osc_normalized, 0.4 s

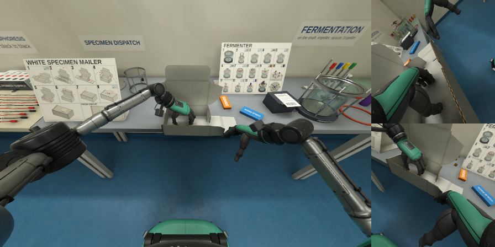R 410 -181 869, -15 38 -91, 98 15 -10, 96, tips 15 -13 123, 21 106 124, 4 106 125, -12 107 122, -28 104 102. L 568 13 837, 7 -1 -100, -7 100 -1, 58, tips 14 -11 124, 21 -84 125, 4 -84 126, -12 -85 122, -27 -84 111. Base. Head 0 40. Camera 135 -1 1297, 68 0 -73, 0 -100 0

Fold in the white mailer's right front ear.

[0.277, 0.048, 0.006, -0.138, -0.049, -0.043, -1.00, 0.000, 0.000, 0.000, 0.000, 0.000, 0.000, 0.000, 0.000, 0.000, 0.000, 0.000, 0.000, 0.000, 0.000, 0.000, 0.000, 0.000, 0.000, 0.000, 0.000, 0.000, -0.22, 0.000, 0.000, 0.000, 0.000, 0.000, 0.000, 0.000, 0.000, 0.000, 0.000, 0.000, 0.000, 0.000, 0.000, 0.000, 0.000, 0.000, 0.000, 0.000, 0.000]
